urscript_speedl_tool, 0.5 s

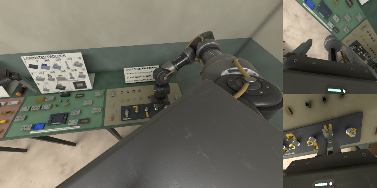R 114 682 330, 0 100 0, 99 0 11, 17. L -477 337 203, 0 100 0, 81 0 58, 110. Head -36 58. Camera 744, 0 85 53, 100 0 0

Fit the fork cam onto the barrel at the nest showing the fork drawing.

speedl(in_tool([0.000, 0.000, 0.013, 0.00, 0.00, 0.00]), a=5) # right
rq_move(233) # right
speedl(in_tool([0.000, 0.000, 0.000, 0.00, 0.00, 0.00]), a=5) # left
rq_move(0) # left
set_head([0.00, 0.00])
